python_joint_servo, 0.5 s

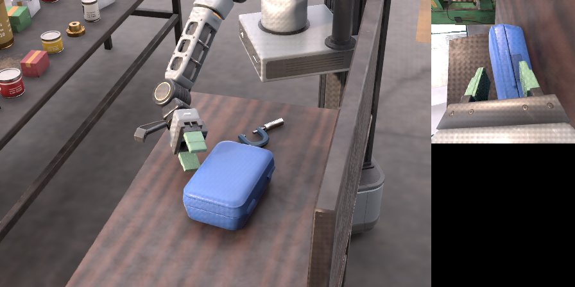R joints -47 69 61 105 50 -50, 438 608 73, -11 96 -26, 21 -24 -95, 54. Torso joints 366. Camera 568 1727 923, -13 -80 -59, -98 19 -4
arm.servo_j([-0.820, 1.197, 1.070, 1.832, 0.866, -0.880])
arm.gripper.move(0.054)
torso.move(0.366)

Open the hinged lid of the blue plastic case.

arm.servo_j([-0.835, 1.191, 1.082, 1.849, 0.856, -0.891])
